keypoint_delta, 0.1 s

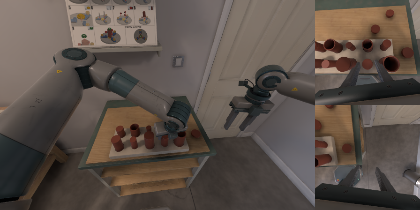R 376 413 329, 0 100 0, 99 0 -10, 62. L 41 476 322, -8 94 34, 97 0 23, 56. Base. Camera 596, 0 64 77, 100 0 0

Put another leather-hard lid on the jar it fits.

R493506503 L498489500 B500500500
